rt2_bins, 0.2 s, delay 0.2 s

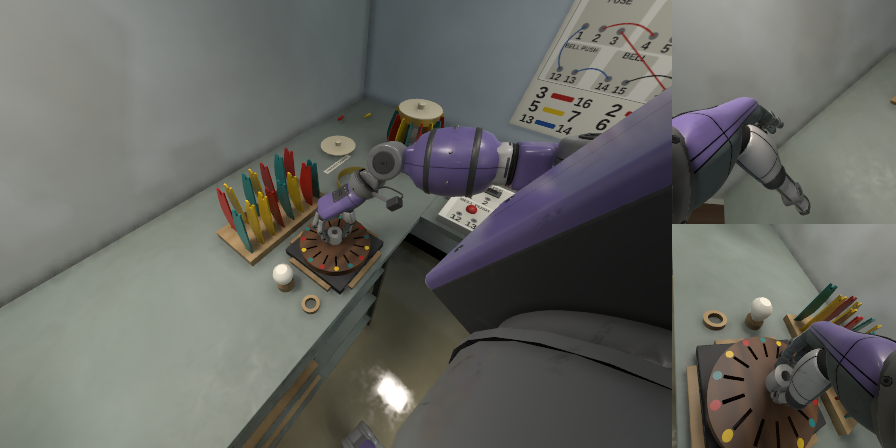R 409 -299 67, 0 0 -100, 58 82 0, 24, tips 15 27 124, 25 66 126, 6 66 125, -10 43 57. L 448 271 412, 0 0 -100, -100 0 0, 96, tips 15 12 123, 21 -106 124, 4 -106 125, -13 -107 122. Base. Head -41 49. Camera 116 -51 553, 49 -42 -76, -65 -76 0

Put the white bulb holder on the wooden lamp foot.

0 128 128 123 128 128 128 232 128 128 128 128 128 128 128 128 128 128 128 128 128 128 128 128 128 128 0 128 128 128 128 128 128 128 128 128 128 128 128 128 128 128 128 128
